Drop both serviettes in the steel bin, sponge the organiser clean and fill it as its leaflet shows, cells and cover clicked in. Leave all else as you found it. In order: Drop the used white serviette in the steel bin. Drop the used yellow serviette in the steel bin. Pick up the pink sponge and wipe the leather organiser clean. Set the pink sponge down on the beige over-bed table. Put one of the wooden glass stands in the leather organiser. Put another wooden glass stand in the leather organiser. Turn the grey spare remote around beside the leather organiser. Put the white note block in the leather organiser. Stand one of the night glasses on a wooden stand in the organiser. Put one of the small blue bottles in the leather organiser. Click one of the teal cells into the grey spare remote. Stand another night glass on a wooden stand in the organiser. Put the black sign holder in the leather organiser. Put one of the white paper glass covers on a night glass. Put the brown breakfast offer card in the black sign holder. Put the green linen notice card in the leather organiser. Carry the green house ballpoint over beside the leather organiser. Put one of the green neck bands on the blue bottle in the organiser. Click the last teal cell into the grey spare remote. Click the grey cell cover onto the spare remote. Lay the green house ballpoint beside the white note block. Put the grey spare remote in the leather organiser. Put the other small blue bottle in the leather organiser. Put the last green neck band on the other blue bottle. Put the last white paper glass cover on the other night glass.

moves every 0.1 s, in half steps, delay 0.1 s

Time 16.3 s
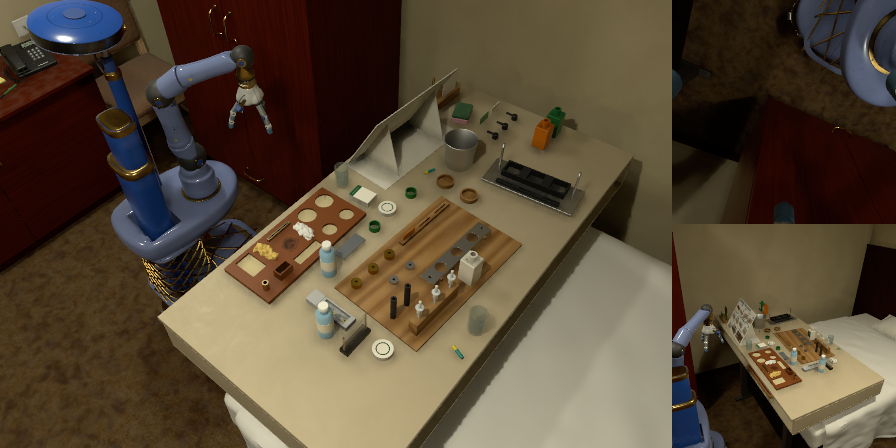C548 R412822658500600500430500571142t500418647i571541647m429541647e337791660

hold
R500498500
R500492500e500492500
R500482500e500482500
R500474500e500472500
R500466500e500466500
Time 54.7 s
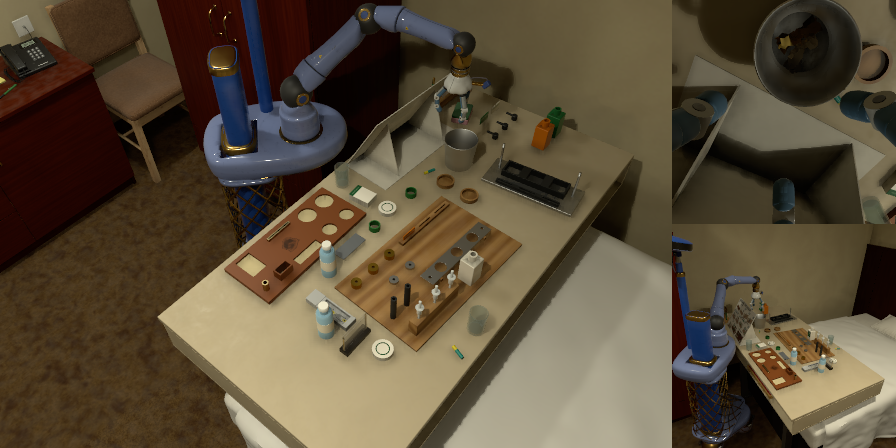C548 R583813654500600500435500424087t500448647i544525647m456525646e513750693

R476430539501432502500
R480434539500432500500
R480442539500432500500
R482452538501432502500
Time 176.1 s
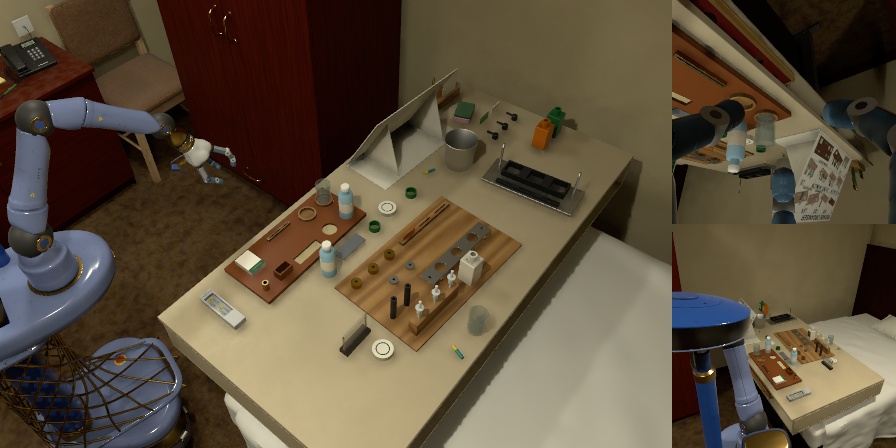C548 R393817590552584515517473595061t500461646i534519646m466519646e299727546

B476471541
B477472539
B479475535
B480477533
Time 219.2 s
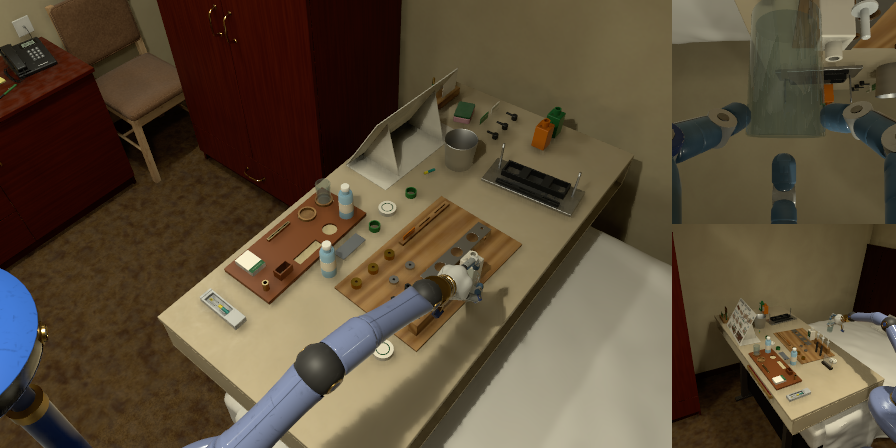C548 R572809477558554562455458579045t500466647i530519647m481511643e479755384

R447476523500512500500t500509498i491489497m501499500
R448484521500510500500t500510497i490489496m502499499
R459490516500508500500
R474494509498506501500i490490497
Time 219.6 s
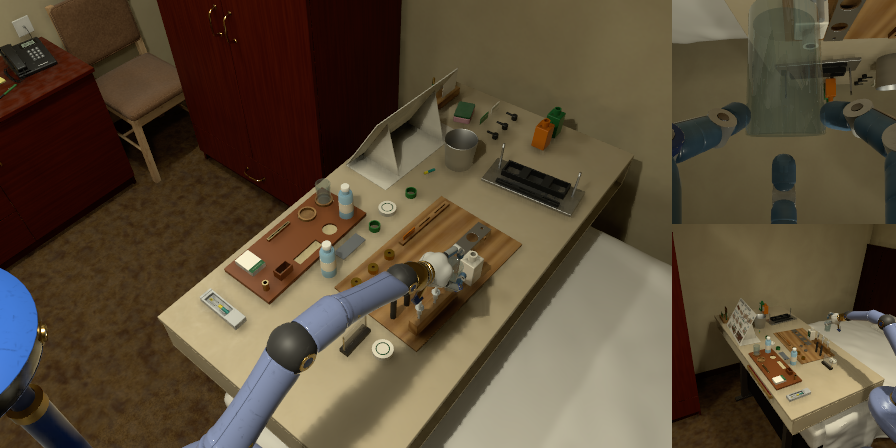C548 R561804482562553558461457581046t500466647i531518647m481511644e466747391

R487496506
R496498502500502500500
hold
hold
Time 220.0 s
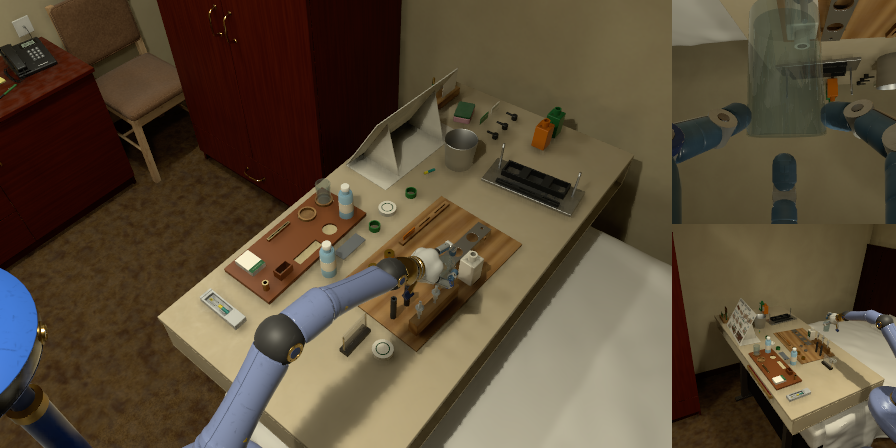C548 R558803483564553556463457583045t500466647i531519647m482511643e462746394

hold
B500504500
B500510500
B500518500
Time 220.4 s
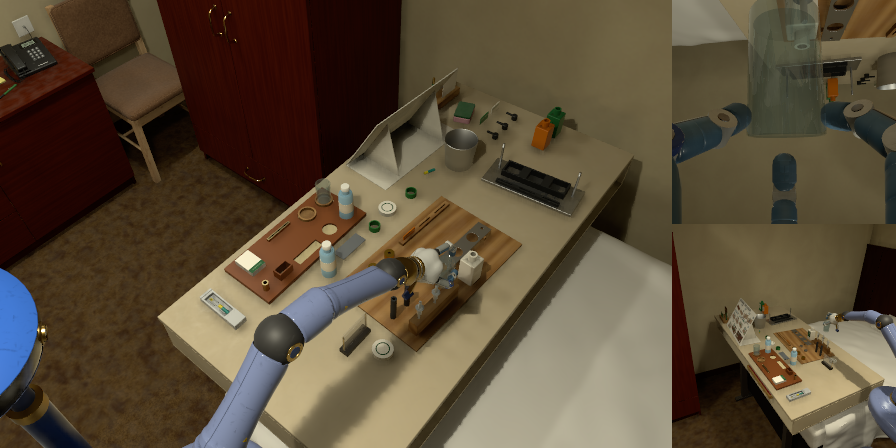C548 R558803483564553556463457583045t500466647i531519647m482511643e461746394

B500525500
B501532500
B501538500
B500543500
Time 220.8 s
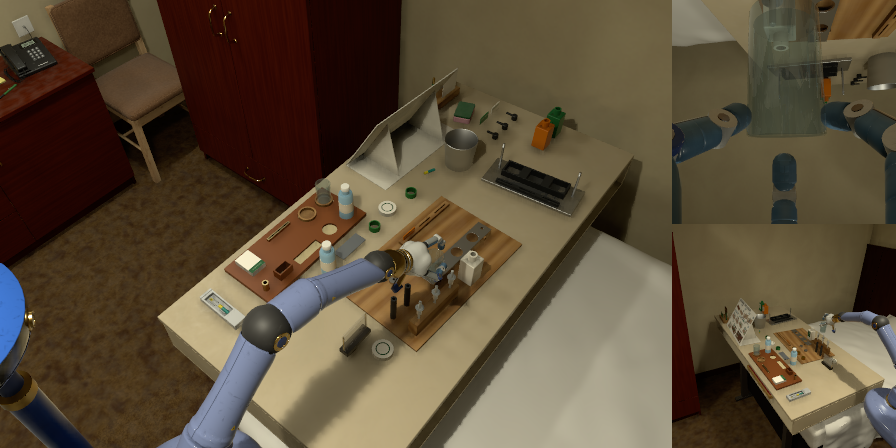C548 R550803490564553556463457583045t500466647i531519647m482511643e454746401

B500547500
B501551500
B501553500
B501554501
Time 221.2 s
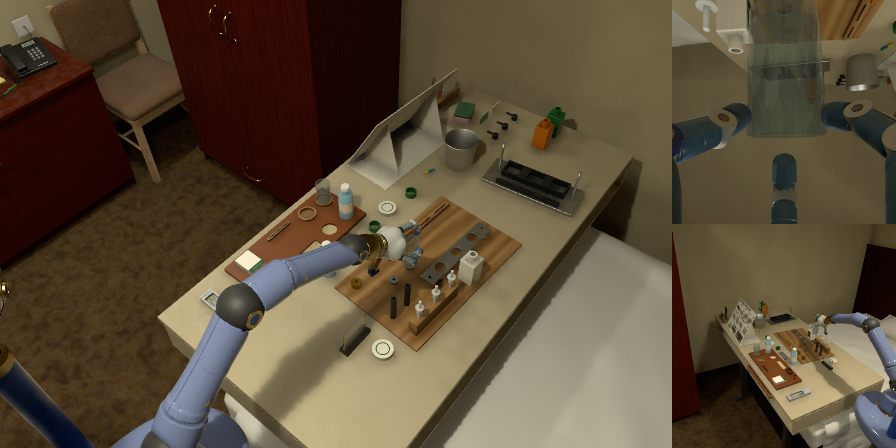C548 R535803503564553556463457583045t500466647i531519647m482511643e439746415

B501555500
B500554500
B500553500
B501548500
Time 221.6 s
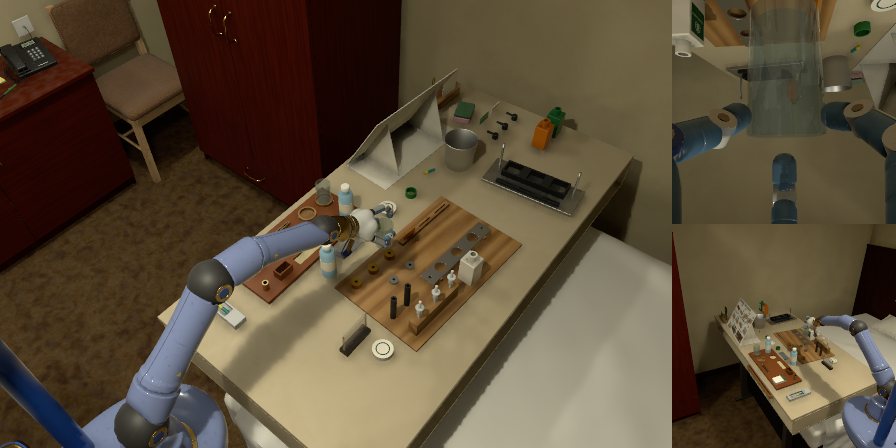C548 R518803519564553556463457583045t500466647i531519647m482511643e421746430

B501544500
B500540500
B500534501
B500528500
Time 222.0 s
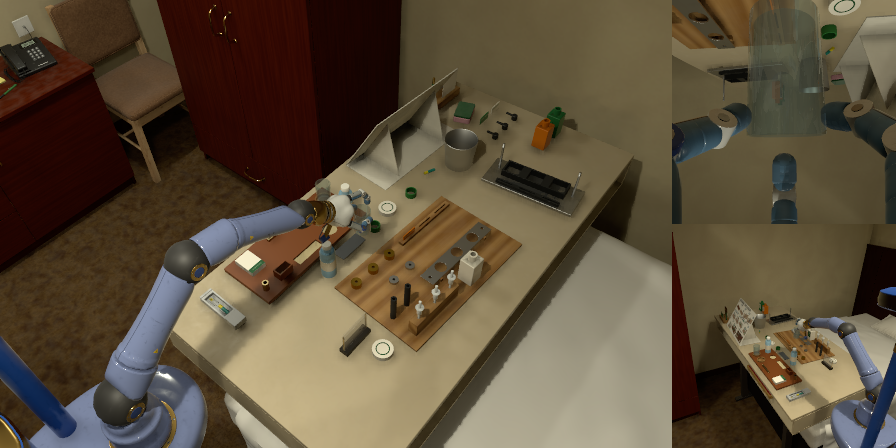C548 R503803532564553556463457583045t500466647i531519647m482511643e407746443

B500520500
B500512500
B501506500
B503510500
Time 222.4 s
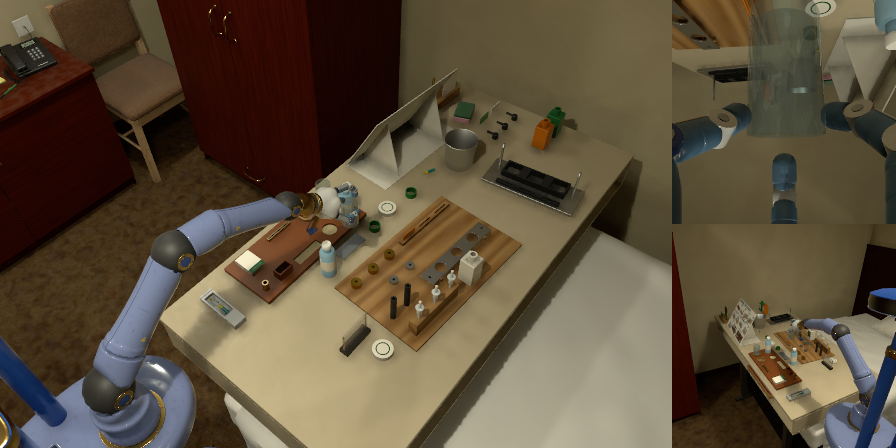C548 R496803539564553556463457583045t500466647i531519647m482511643e400746449

B506522500
B510535500
B512542500
B511540500
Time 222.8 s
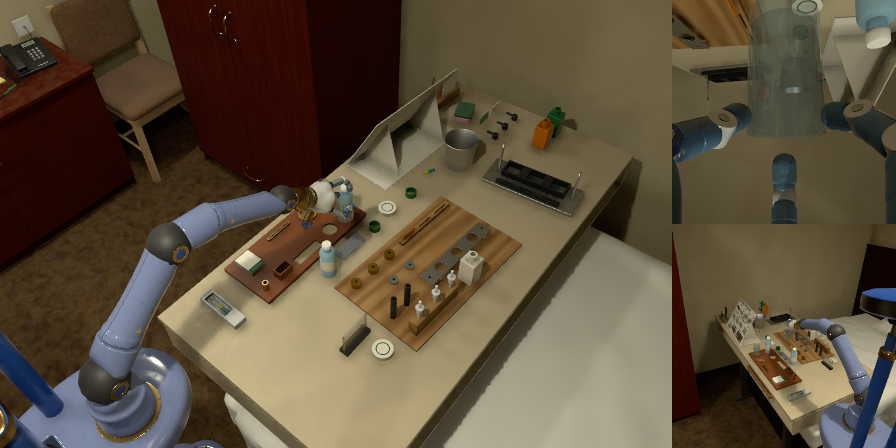C548 R491803546563553556463457582045t500466647i531519647m482511643e395746457

B509532500
B505518500
hold
hold
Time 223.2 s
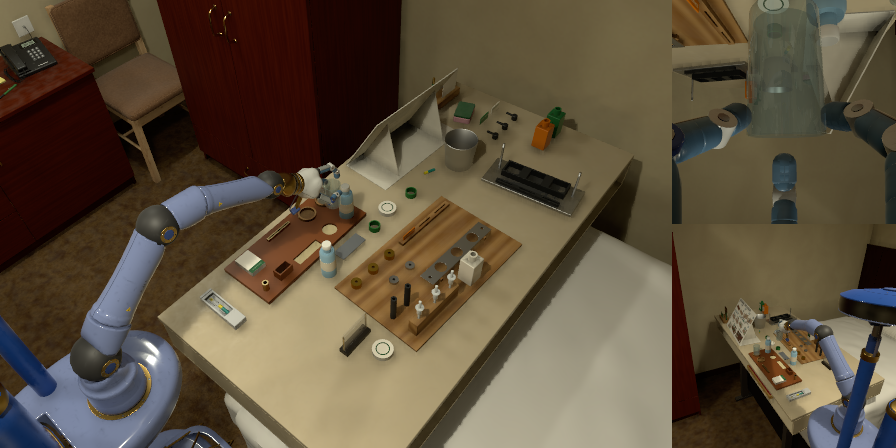C548 R483803559564553556463457583045t500466647i531519647m482511643e388746469

hold
hold
hold
hold
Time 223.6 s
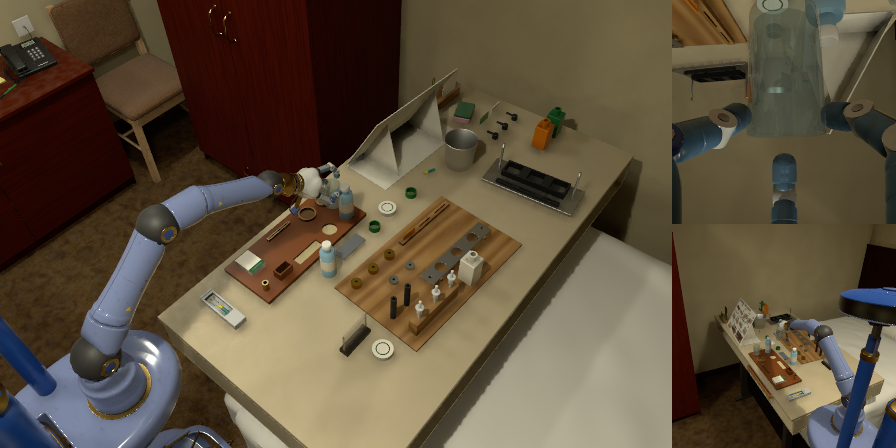C548 R484803558564553556463457583045t500466647i531519647m482511643e387746469

hold
R498500501
R494506507
R485514515
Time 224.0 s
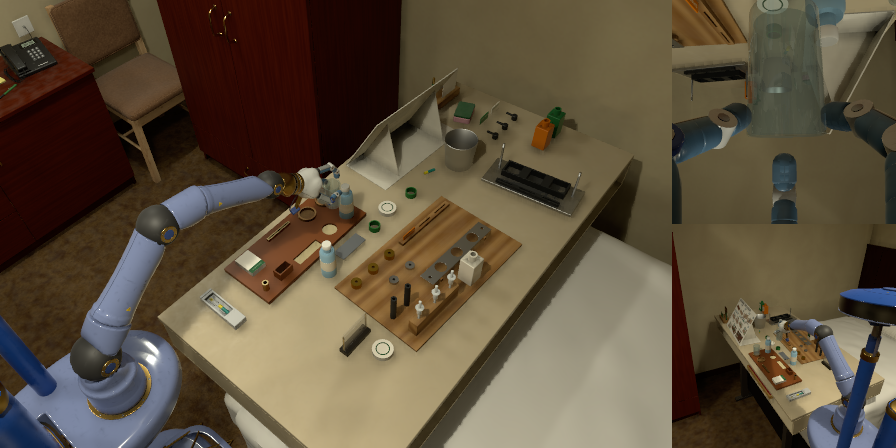C548 R484803558564553556463457583045t500466647i531519647m482511643e387746469

R473526529
R464538542
R454554555t500508498i489490497m499500500
R447568563
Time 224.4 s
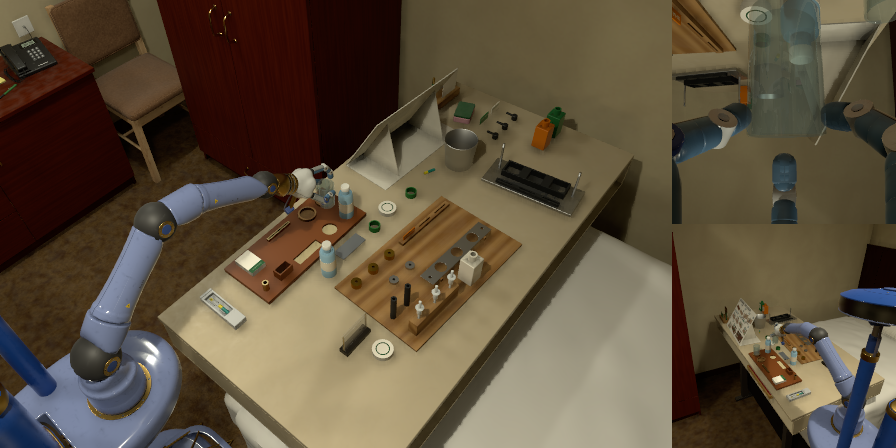C548 R478810565563553556463457582045t500466647i531519647m482511643e384749475

R445576563
R449574557
R454568550
R463558540i492490497
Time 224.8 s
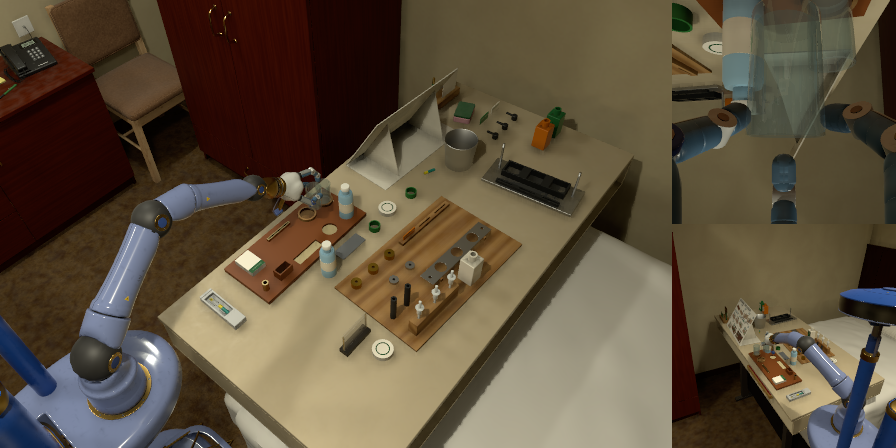C548 R466826579563553556463457582045t500466647i530519647m481511643e376761487

R474542526
R483526516
R492512508
hold
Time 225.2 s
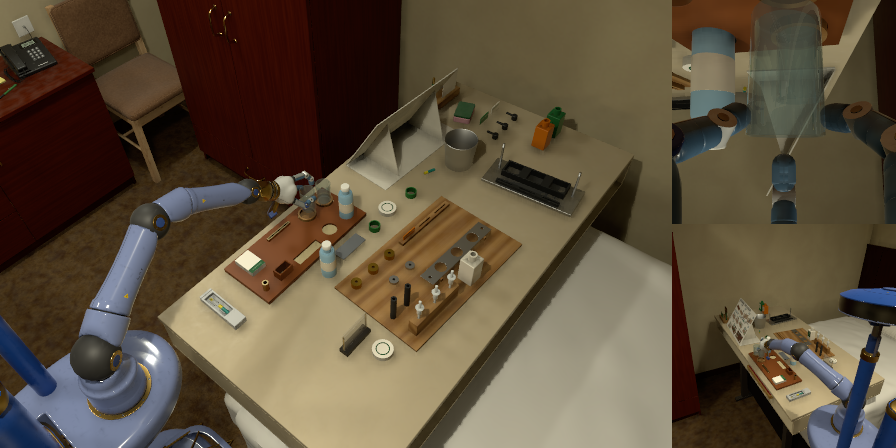C548 R462834584563553556463457582045t500466647i530519647m481511643e371769493

hold
hold
R497504497
R492508497497500499500
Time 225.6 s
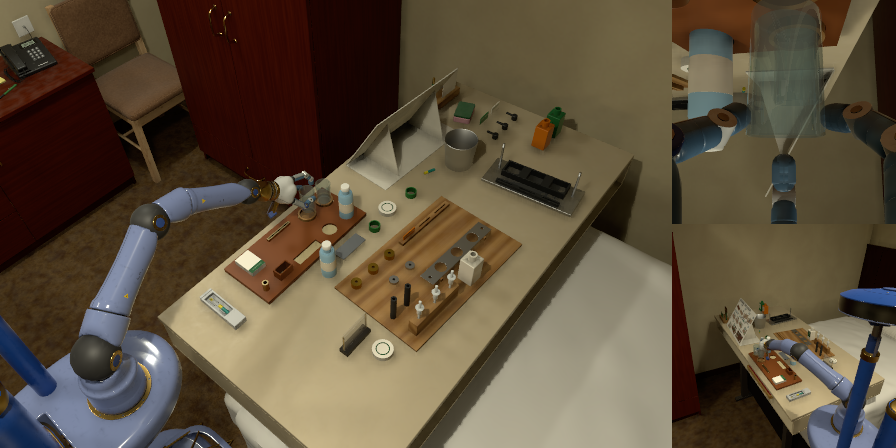C548 R461834584563553556463457582045t500466647i530519647m481511643e371770493

R492512497
R492514497
R495512498
R497508499
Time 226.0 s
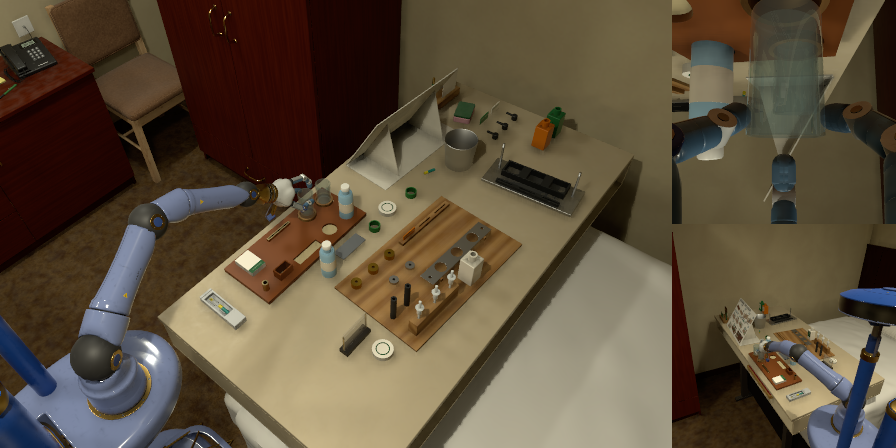C548 R460837584564553556463458583045t500466647i530519647m481511643e369771494

hold
hold
hold
R500502500
R499504498
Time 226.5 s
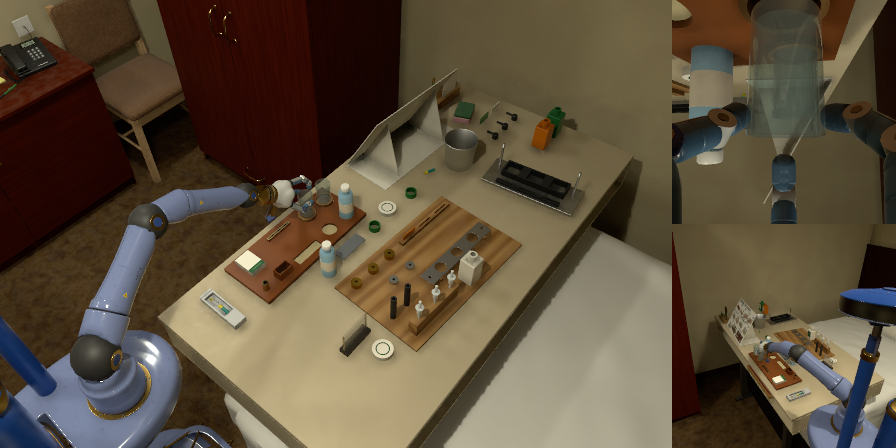C548 R460838584564553556463458583045t500466647i530519647m481511643e369771494

R499506498497500499500i493489497
R499508498
R500510500500500500500
R500512500i492490497
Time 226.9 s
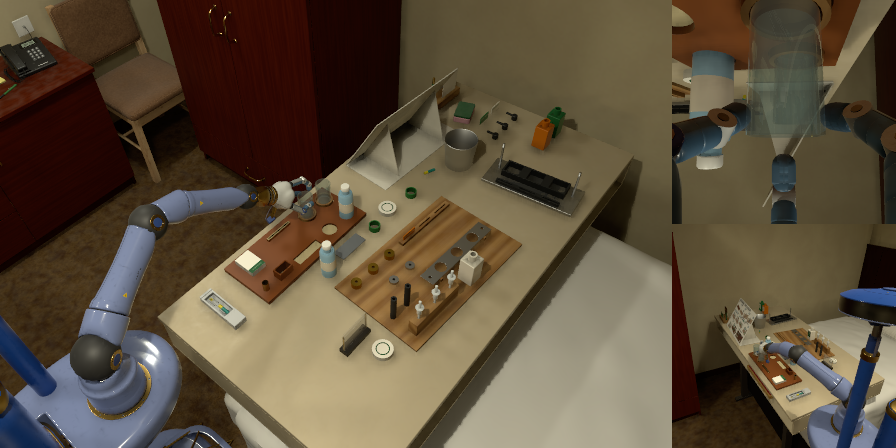C548 R460840584564554555463459583046t500466647i531519647m481511643e369772495

R500512500
R500510500
R499506498
R499504498
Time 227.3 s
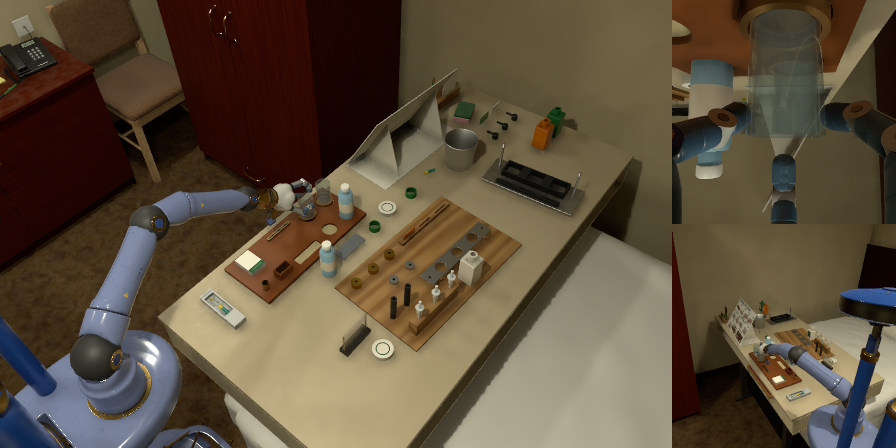C548 R460842584564554555463459583045t500466647i530519647m481511643e369774496

R500500500
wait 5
Ri491491497
Rt500504499i496495499
Rt500499500i501500500
Ri501500500m499501500
Rt500498500i502500500m498501500
Rt500498500i502500500m497502500
Rt500497500i503501500m496502500
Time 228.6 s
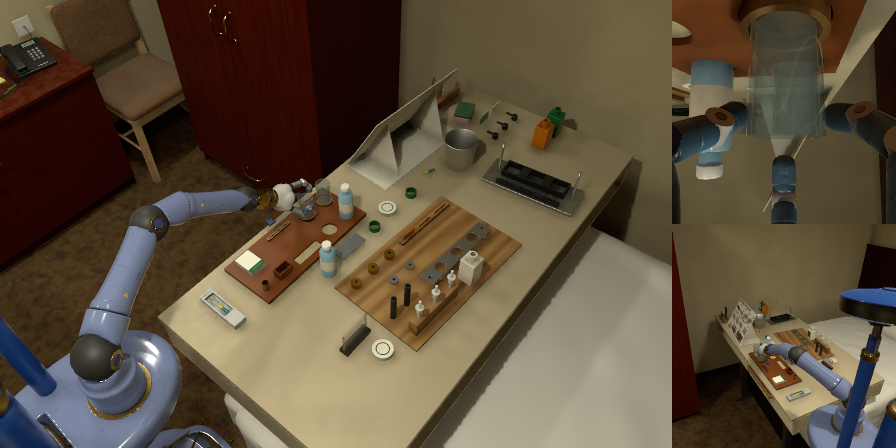C548 R460842584564554555463459583049t500464647i532521647m480512643e369774496

Rt500491500i508503500m486508502
Rt500493500m485508503
Ri504501500m487507503
Rm493504501
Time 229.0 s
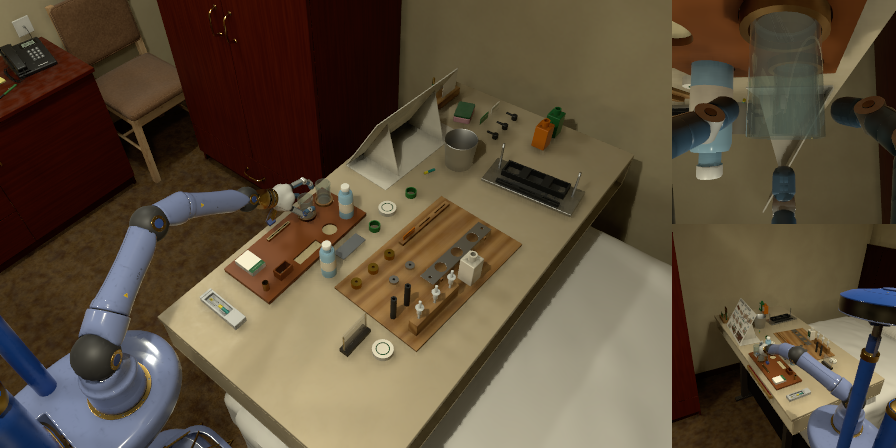C548 R460842584564554555463459583068t500456647i538523647m467519646e369774496

Ri500499500
hold
Rm499501500
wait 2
R500496500
R500494500
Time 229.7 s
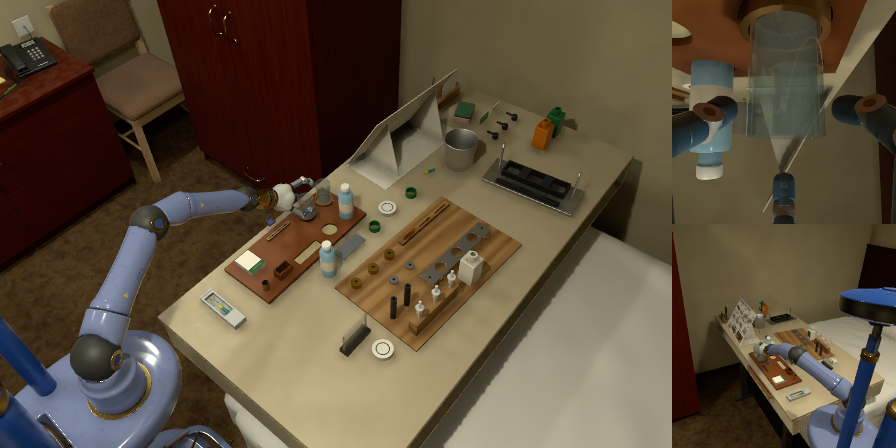C548 R460842584564554555463459583073t500456647i539523647m462522646e369774496

R500488500
R500484500
R499480498
R499478498t500503500i497498500m502499500
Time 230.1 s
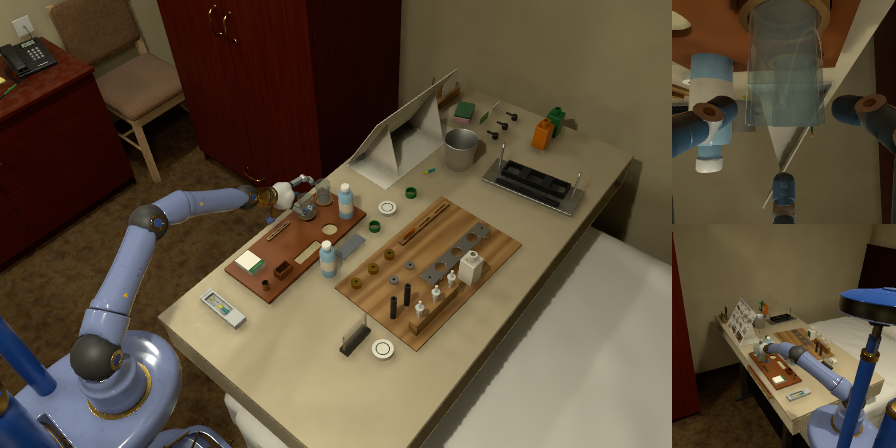C548 R460840584564554555463459583073t500456647i539523647m462522646e369772495

R501476497t500509500i493495500m507496500
R502478495501500502500t500512500i489494500m510494500
R504482489502502504500t500512500i489494500m510494500
R504484485502504505500t500511500i489494500m510494500
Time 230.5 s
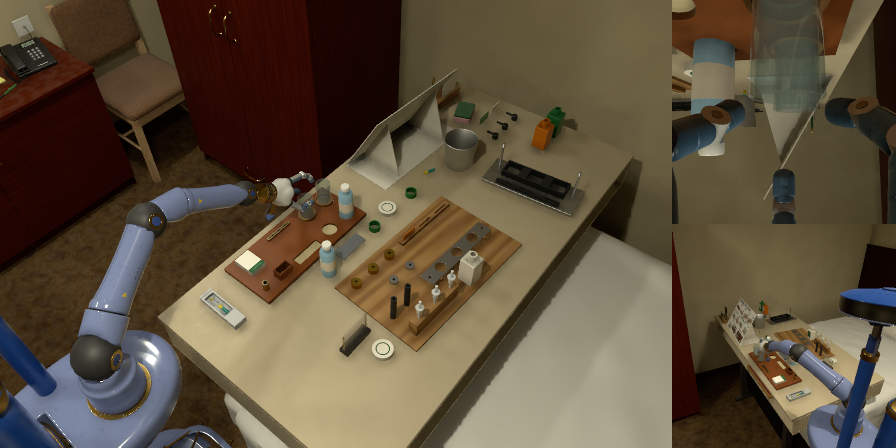C548 R460835583564554555463459583059t500464647i533519647m467519647e369769494

R505488482501504506500t500506500i495497500m504498500
R506488480501504508500t500504500i496497499m504498500
R507490477503504507500t500503499i496497498m503498499
R508490473504504509500t500506498i491495497m508496498
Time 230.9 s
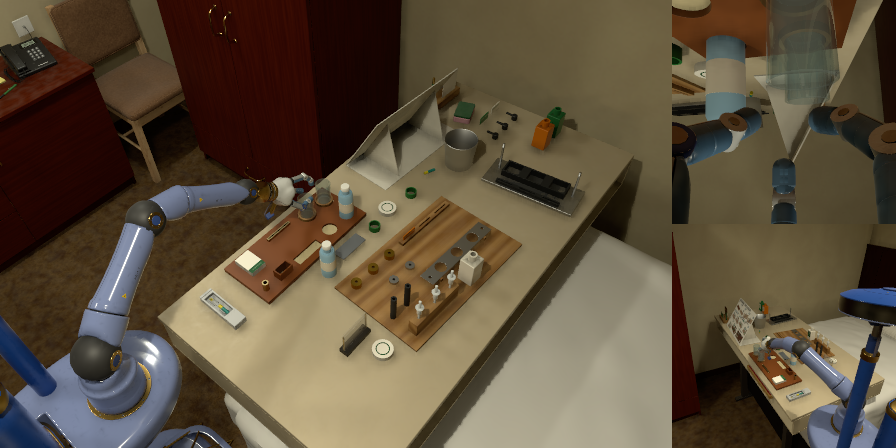C548 R461833579563556554467456584039t500474647i524514647m475514647e370764491

R511488465503508512500t500501500i499500500m501500500
R516482452505510515500t500498501m500500501
R520476435505514522500t500497501
R527468416506518528500
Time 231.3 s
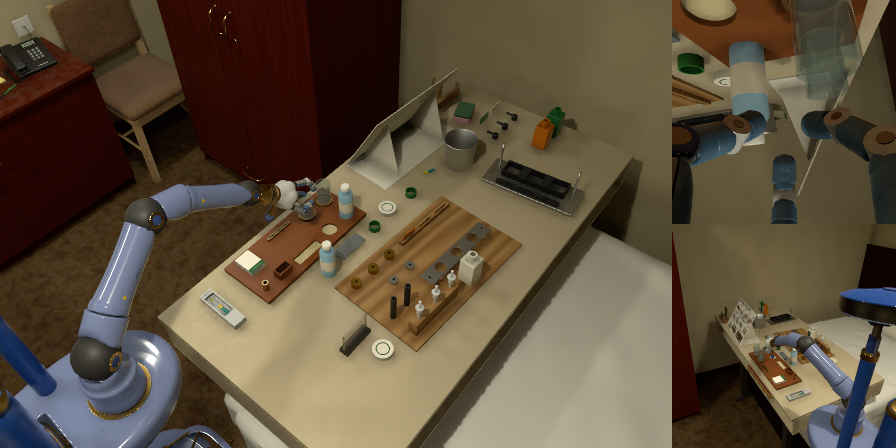C548 R463830572561559553476451584032t500476646i520512646m479513646e374757486

R531464406507520532500
R533464396508524534500
R533466392509526535500
R533470392507526536500
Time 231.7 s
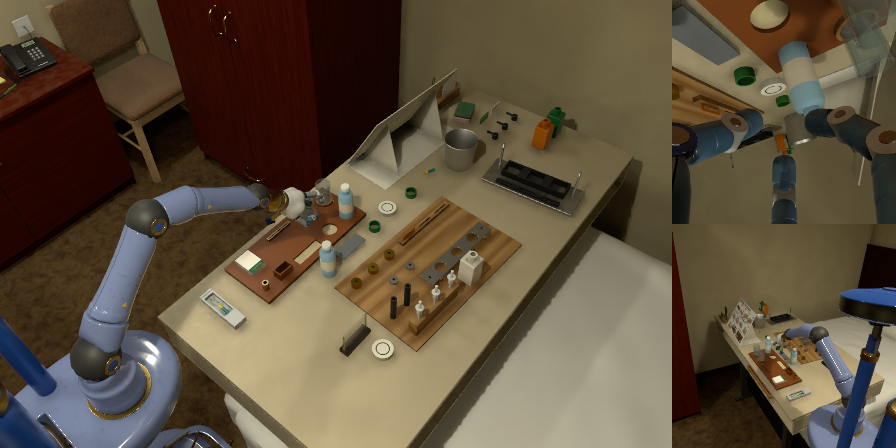C548 R469824552555569548500443582035t500475647i522513646m478513647e382745471

R537480390506528534500
R537494390504530533500
R536506388504532533500
R538514387504532533500
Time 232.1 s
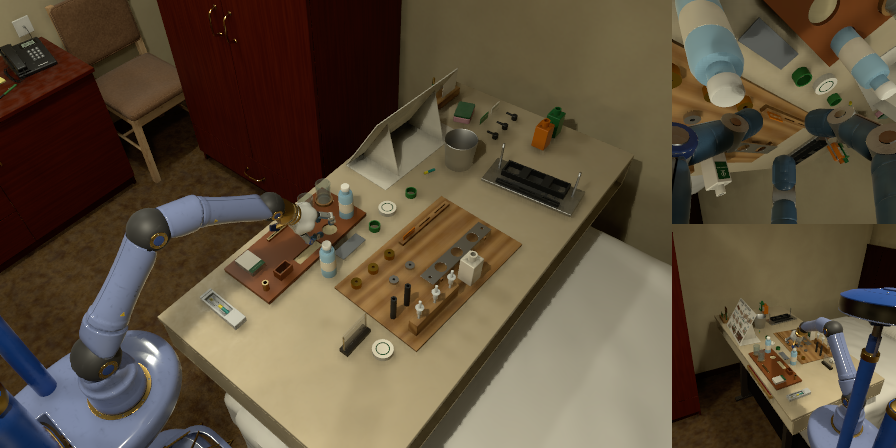C548 R476820528546579541531443576035t500474647i522513646m478513647e388738458

R537520386502532534500
R536522388501534532500
R535522391499534529500
R536522388499536529500
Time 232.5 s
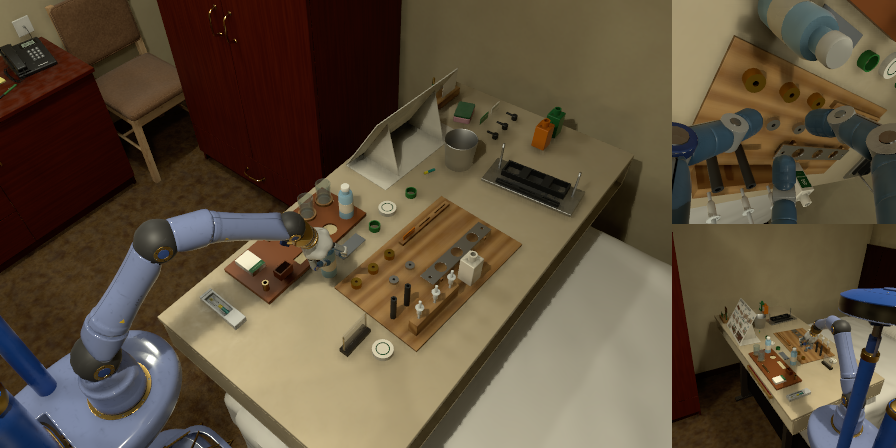C548 R483824504535588533561452563035t500474647i522513646m478513647e394737449

R538522387499536527500
R535522391497534528500
R530518404497532523500
R527516421497526519500
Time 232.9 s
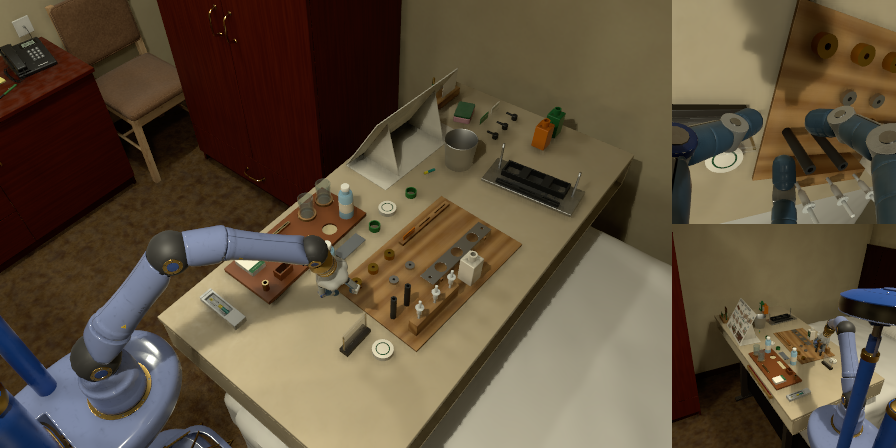C548 R490829479524594525584467544035t500474647i522513646m478513647e402741444

R520512441497520512500
R513508464497512508500
R504504485
R502500495498502501500
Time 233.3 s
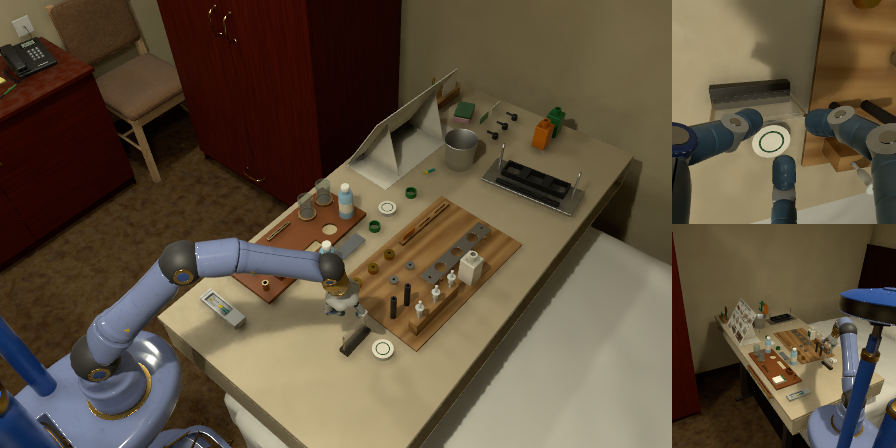C548 R494832466517596520592477531035t500474647i522513646m478513647e407746441

hold
hold
R499512498e501504506
R500526496500498500500e505508507
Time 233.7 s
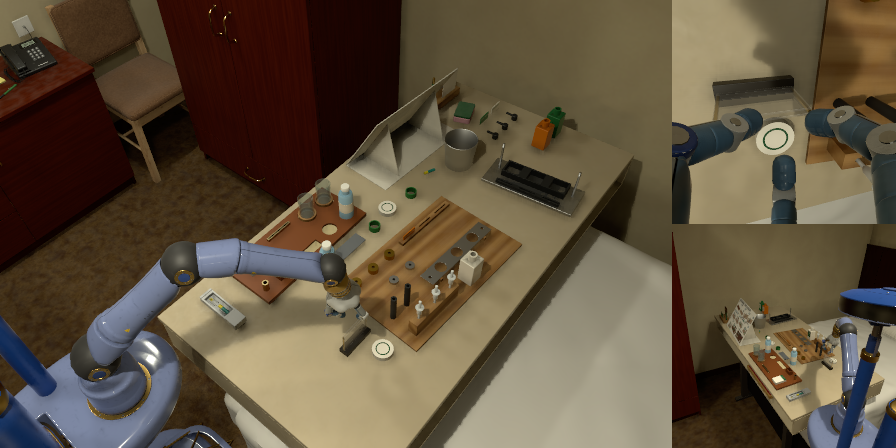C548 R494832465517597519593478530035t500474647i522513646m478513647e407746441

R500546496
R500560491500498500500
R499562494
R499554498
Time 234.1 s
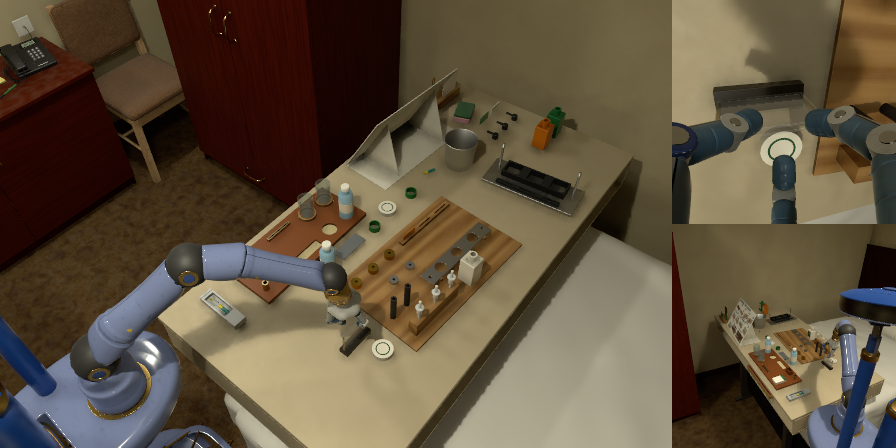C548 R495841464517597519592478531035t500474647i522513646m478513647e410749442

R500538500
R500522500
R499508498
R499502498
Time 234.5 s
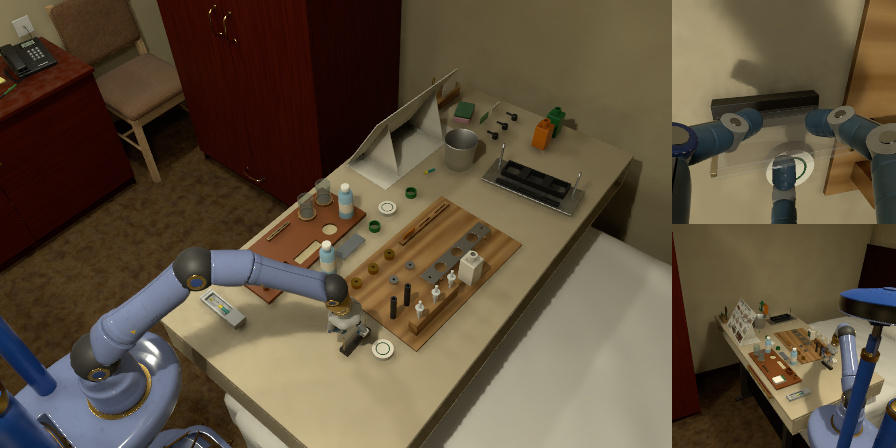C548 R495850464517597519592478531035t500474647i522513646m478513647e412752442

hold
hold
Rt500505500i497498500m505497500
hold
Rt500505500i496498500
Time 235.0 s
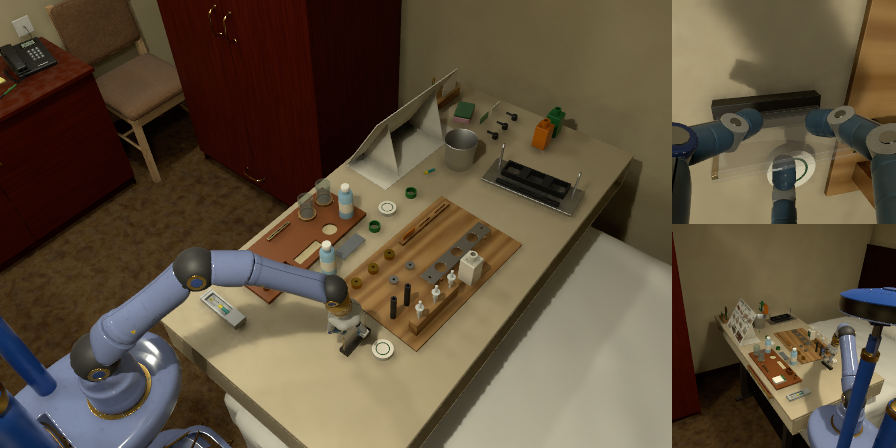C548 R494850464517597519592478531033t500475647i521513646m479512647e412752442

Rt500505500i496498500m505497500
Rt500505500i496498500m505497500
Rt500505500i496498500m505497500
Rt500505500i496497500m505497499
